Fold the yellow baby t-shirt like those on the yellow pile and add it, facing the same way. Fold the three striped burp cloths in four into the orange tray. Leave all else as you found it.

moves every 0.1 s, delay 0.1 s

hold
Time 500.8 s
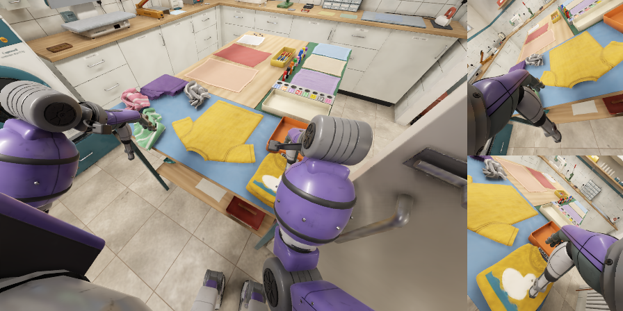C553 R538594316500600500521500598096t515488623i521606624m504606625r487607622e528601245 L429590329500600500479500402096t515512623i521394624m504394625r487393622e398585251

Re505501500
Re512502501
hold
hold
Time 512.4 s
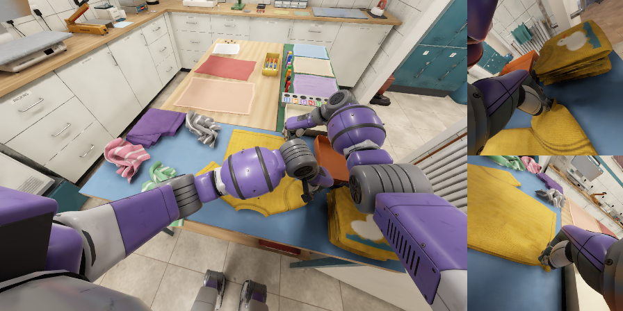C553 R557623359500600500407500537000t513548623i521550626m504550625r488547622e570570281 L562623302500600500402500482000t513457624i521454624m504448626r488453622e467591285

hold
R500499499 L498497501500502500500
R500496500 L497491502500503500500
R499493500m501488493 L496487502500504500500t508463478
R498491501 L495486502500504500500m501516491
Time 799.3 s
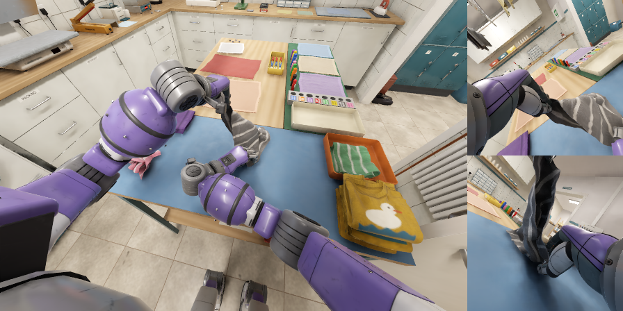C553 R511621333551578536564437545016t516532624i521564625m504561625r487562622e533592263 L492577354513594532465535413000t515460625i522447627m504449625r487453622e418578289

Rt499503500i500495500m500495500r500495500
R499502499t499503500i500495500m500495500r500495500
R499502500t499503500i500495500m500495500r500495500
R499503499t500503500i500495500m500495500r500495500
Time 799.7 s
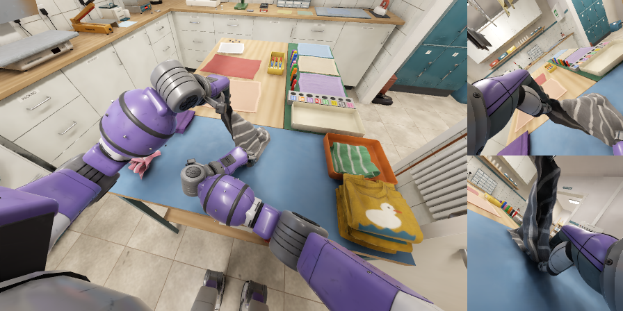C553 R511622333551578536564437545006t515536624i521559625m504555625r487556622e532593263 L492577354513594532465535413000t515460625i522447627m504449625r487453622e418578290

Rt500503501i500495500m500494500r500495500
Rt500503501i500495500m500494500r500495500
Rt500503500i500494499m500495499r500495500
Rt500499500i500493499
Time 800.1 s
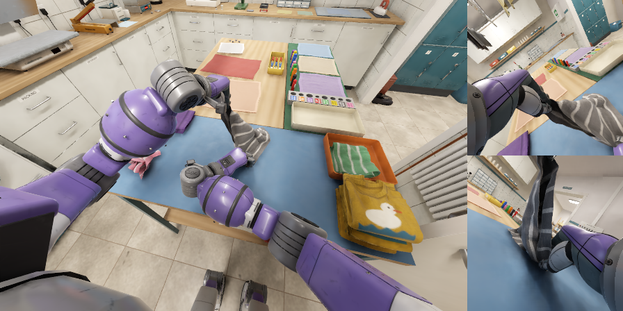C553 R510622333551578536564437545000t515540625i521555626m504552627r487550622e532593263 L492577354513594532465535413000t515460625i522447627m504449625r487453622e418578290

Ri500492498m500495498
Rt500510497i499493497m500494497
Rt501520493i499489495m501492496
Rt502528488i498484493m501490494
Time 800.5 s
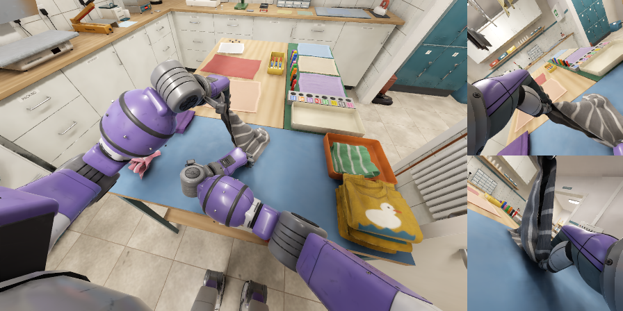C553 R510622333551578536564437545000t516540625i521553626m504550627r487547622e532593263 L492577354513594532465535413000t515460625i522447627m504449625r487453622e418578290

Rt502526488
Rm501490494
hold
hold
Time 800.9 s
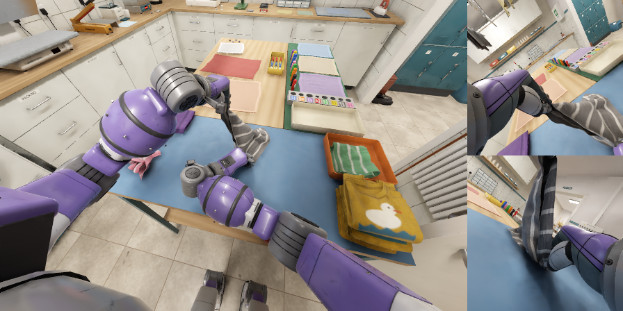C553 R510622333551578536564437545000t516543624i519554626m504549626r487547622e532593263 L492577354513594532465535413000t515460625i522447627m504449625r487453622e418578290

Ri501482492
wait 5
R502495501499497500500 L500498501
R505489501498493501500e520501504 L500496501
R507486501498491501500e526501504 L501495501500501500500
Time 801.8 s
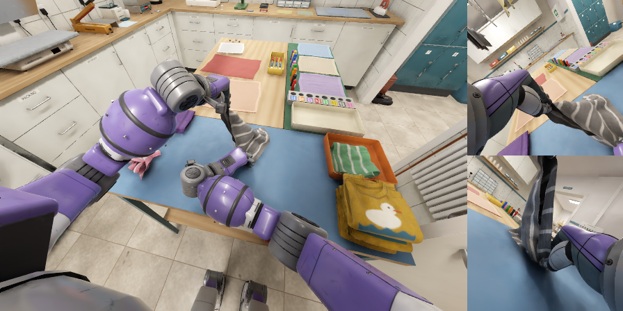C553 R511621333550578537563438547000t516543624i517554626m505549626r487547622e536593263 L492577355513594532465535413000t515460625i522447627m504449625r487453622e418578290

R508485501498491501500e526500503 L502494502501501500500
R509484501498492501500e524500502 L501494503
R510483502498492501500e522502498 L501494502501501500500
R511483502498491501500e519505493 L502495502
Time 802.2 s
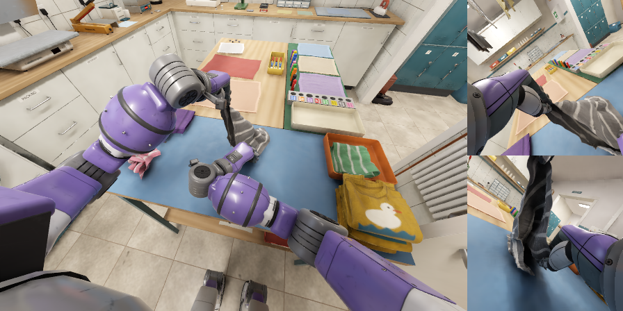C553 R513615334544580540558440555000t516543624i517554626m505549626r487547622e544593264 L492575356513593533464536414000t515460625i522447627m504449625r487453622e419577291

R511482503498491501500e518505492 L503494503
R513481504498492500500e520501496 L503493503500501499500
R514481504498492500500 L503493503501501499500
R514480504498492501500 L503493504
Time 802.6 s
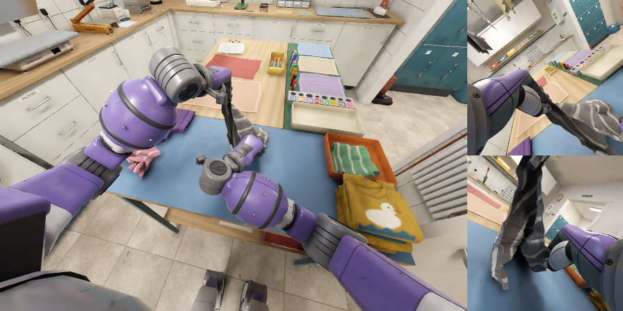C553 R519607335538582543550443565000t516543624i517554626m505549626r487547622e555594262 L494572357515593533463536414000t515460625i522447627m504449625r487453622e420576293

R515480505498492501500 L504494504
R516480505499492501500 L504493504501501500500
R516480505499491501500 L504493504
R517479506498491501500 L504493504
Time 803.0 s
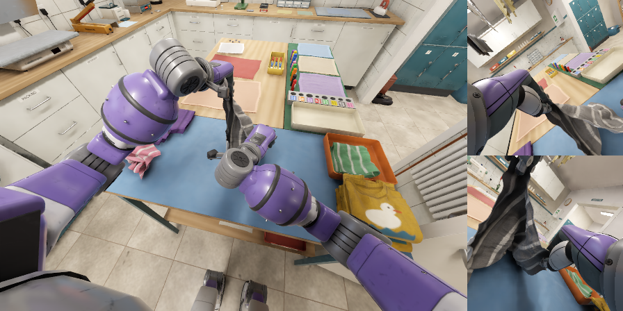C553 R525598337531584545542445572000t516543624i517554626m505549626r487547622e565592262 L495569358515593534463538415000t515460625i522447627m504449625r487453622e422575295

R517479506498492501500e525489503 L505493504
R517480506498492501500 L505494504501501499500
R518479507498492501500 L505494504
R517480507498492501500 L505493504
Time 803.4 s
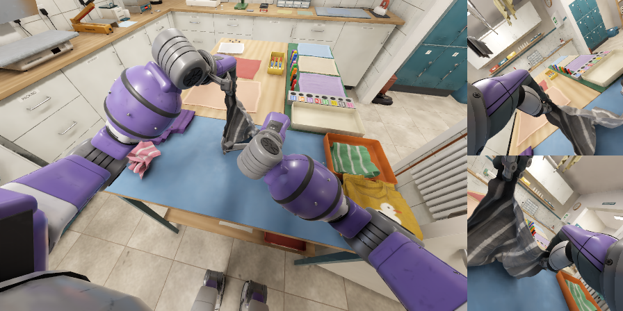C553 R532589340524585546534448579000t516543624i517554626m505549626r487547622e575587263 L497566360516592535462538416000t515460625i522447627m504449625r487453622e424574297

R517480508498491501500 L505493504
R518480508498491501500 L506494504501501500500
R518480508498492501500 L506494505
R517480508498492502500 L505494505
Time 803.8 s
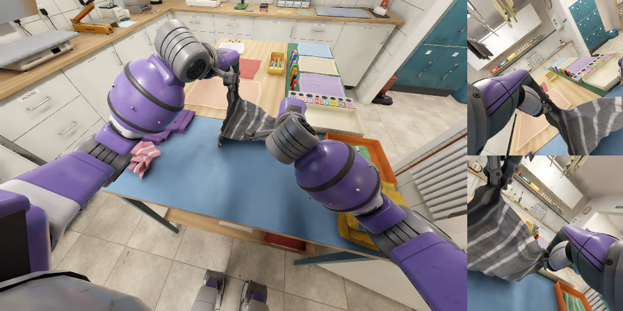C553 R539581343517587546524451584000t516543624i517554626m505549626r487547622e584582263 L500563362516592536461539417000t515460625i522447627m504449625r487453622e427572299

R517481509498492502500e522483499 L505494504500501500500
R517481509498491501500 L505495504501501500500
R517481509498491501500 L505495504501501499500
R515483509498492501500 L505495504
